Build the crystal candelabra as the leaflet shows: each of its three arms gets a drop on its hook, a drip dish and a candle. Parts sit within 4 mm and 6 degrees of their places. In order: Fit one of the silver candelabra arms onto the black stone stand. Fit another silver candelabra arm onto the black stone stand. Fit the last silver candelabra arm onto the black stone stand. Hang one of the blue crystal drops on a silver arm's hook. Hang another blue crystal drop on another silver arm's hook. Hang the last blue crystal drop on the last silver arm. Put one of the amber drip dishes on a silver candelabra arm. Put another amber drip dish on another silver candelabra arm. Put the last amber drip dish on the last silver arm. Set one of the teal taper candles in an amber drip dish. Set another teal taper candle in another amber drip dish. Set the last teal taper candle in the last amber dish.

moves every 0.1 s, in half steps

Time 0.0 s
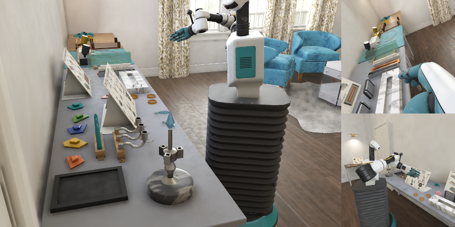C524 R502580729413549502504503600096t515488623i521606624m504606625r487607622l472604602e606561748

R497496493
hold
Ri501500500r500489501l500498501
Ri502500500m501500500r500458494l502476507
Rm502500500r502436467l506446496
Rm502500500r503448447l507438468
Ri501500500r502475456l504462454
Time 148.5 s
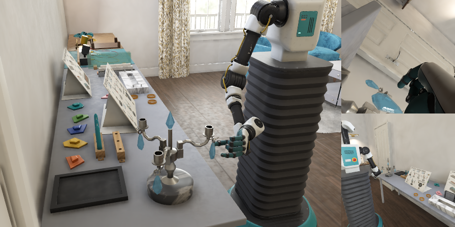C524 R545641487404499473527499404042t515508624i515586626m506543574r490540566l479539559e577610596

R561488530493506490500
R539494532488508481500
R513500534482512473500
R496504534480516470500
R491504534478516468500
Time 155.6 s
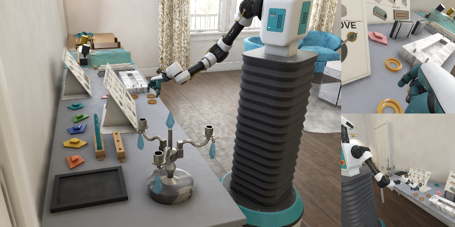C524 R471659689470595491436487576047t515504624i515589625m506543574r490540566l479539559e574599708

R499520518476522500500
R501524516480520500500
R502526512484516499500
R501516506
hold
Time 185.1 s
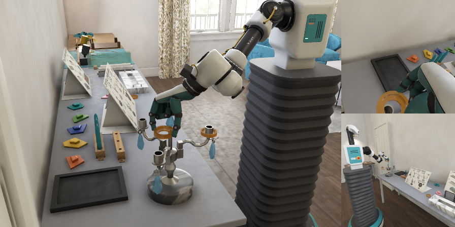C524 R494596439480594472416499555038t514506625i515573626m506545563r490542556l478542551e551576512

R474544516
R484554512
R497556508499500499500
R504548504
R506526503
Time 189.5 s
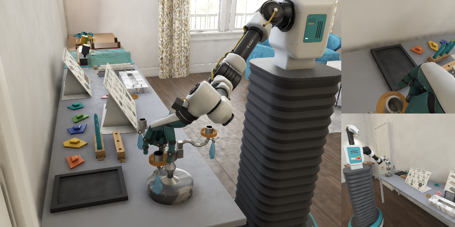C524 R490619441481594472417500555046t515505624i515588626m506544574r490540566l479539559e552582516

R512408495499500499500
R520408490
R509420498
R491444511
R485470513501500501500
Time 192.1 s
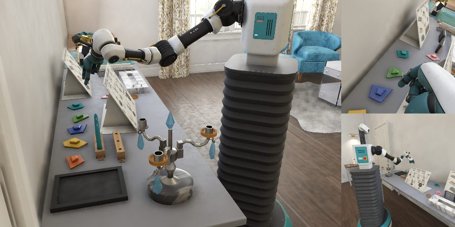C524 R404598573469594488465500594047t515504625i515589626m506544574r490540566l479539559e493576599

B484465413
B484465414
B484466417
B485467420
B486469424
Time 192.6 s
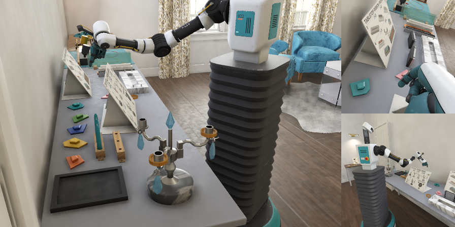C524 R395598650466594498495500600047t515504625i515589626m506544574r490540566l479539559e488576648

B487472430
B488473435
B490476442
B491479449
B492482456
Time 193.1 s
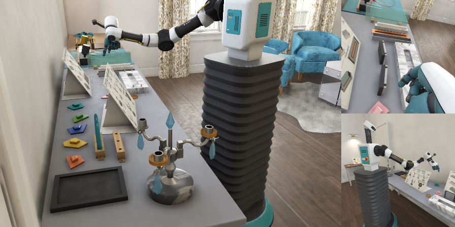C524 R404598706467594505517501599047t515504625i515589626m506544574r490540566l479539559e494576683

B494485464
B495488472
B497492481
B498496490
hold
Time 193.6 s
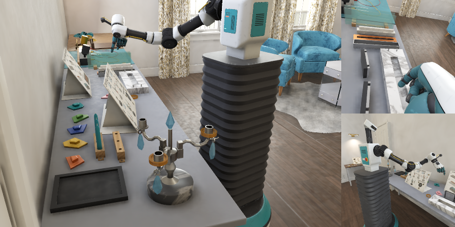C524 R411598729467594508526501597047t515504625i515589626m506544574r490540566l479539559e499576698

hold
hold
hold
hold
hold
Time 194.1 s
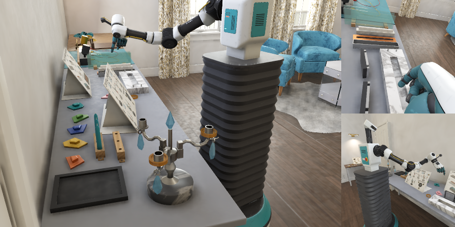C524 R411598728467594509526500597047t515504625i515589626m506544574r490540566l479539559e499576697

hold
hold
R512526488502502499500
R523558477503504501500
R534590468503504501500
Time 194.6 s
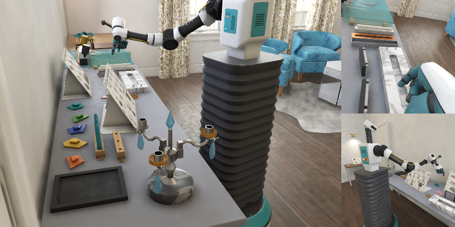C524 R413604726468594510527500596047t515504625i515589626m506544574r490540566l479539559e501579697

R542598466503504503500
R548600459503504501500
R552598451503506501500
R553592446
R555594447501504502500
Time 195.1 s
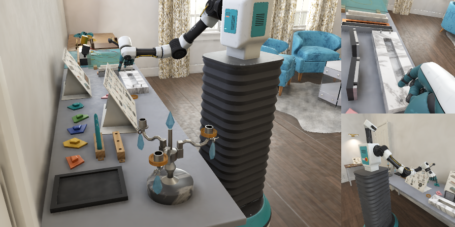C524 R424628716467593513531498595047t515504625i515589626m506544574r490540566l479539559e512592694

R556598464
R557602481499502503500
R553606501497500503500
R546604510
R534592513
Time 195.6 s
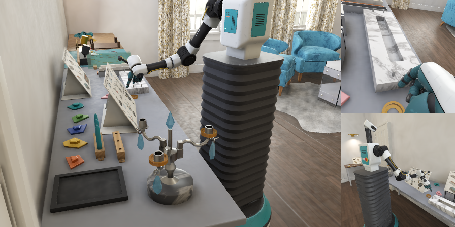C524 R436654713465593513532499595047t515504625i515589626m506544574r490540566l479539559e525601692

R522574510498500501500
R512544503
R504514500
hold
hold
hold
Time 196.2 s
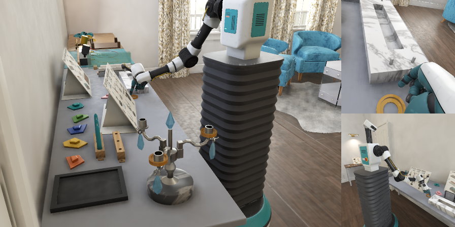C524 R439665714465593512532500595047t515504625i515589626m506544574r490540566l479539559e527603690

hold
hold
R499496498
hold
R499496498
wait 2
R502506499
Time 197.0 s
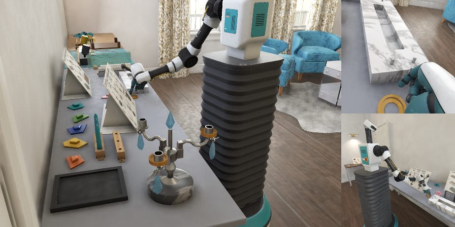C524 R439665714465593512532500595047t515504625i515589626m506544574r490540566l479539559e526603690

R504516498
R504526498
R502528499
R502526499
R502520499t500504500i500497500
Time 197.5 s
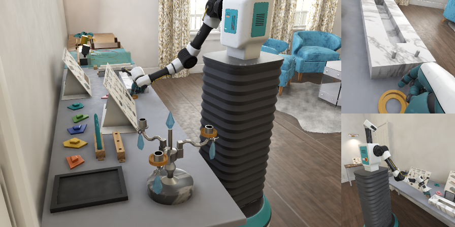C524 R439671714465593512532500595047t515504625i515589626m506544574r490540566l479539559e525603686

R504512498
R502504499t500504500i500497500
R502502499t500504500i500497500
hold
Rt500504500i500496500
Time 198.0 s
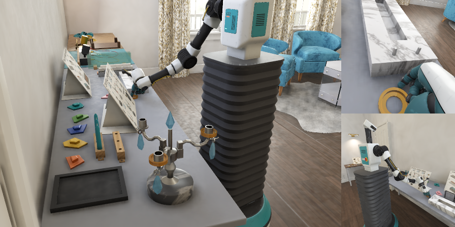C524 R439673714464593512532500595043t516507624i515586626m506544574r490540566l479539559e525603685

Rt500504500
hold
Rt499505500i500496500
Rt499499500
Ri500495500
hold
Ri500495500
hold
Ri500495500
Ri500495500
Ri500495500
Ri500495500
Ri500495500
hold
Ri500495500
Ri500495500
Ri500495500
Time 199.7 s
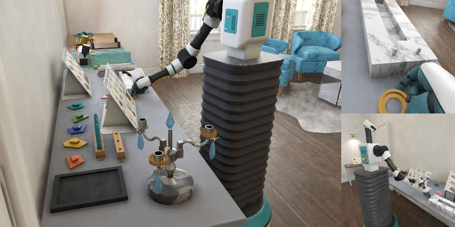C524 R439673714465593512532500595039t515507624i515578626m506544574r490540566l479539559e525603685

Ri500494500
R503498497
R503474497i500494500
R500446496i500497499
R498418490501498502500t500507500i500495499m500500499
R502410479502494499500t501514500i501490498m500500497r500500498l500500498
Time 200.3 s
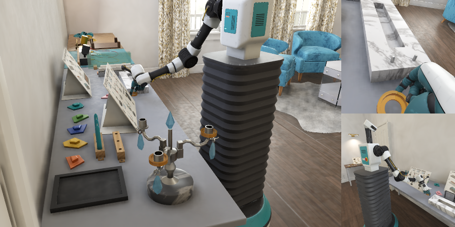C524 R439665713464593512532500595038t515506624i515574625m506544574r490540566l479539559e527603690

R500404461505490498500t501518499i501486497r500500497
R499404444507486497500m500500497l501500497
R496404432507484497500i502485497m500500497r500500497
R494408428505482498500m500500497r500500497l501501498
R490414423502482499500m500500497l500500498
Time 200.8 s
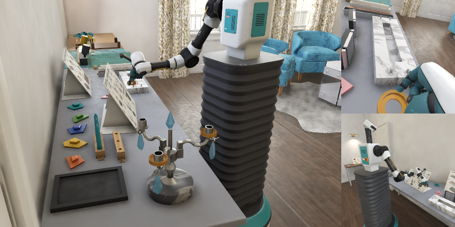C524 R438642700465593512520495598036t515508624i515574625m506544569r490540562l479540556e528603690

R487418422500482500500m500500497r500500497l500500498
R480418421498482501500
R477420418498482501500m500500497r500501497l500501498
R472424418496482502500
R470424417496482502500
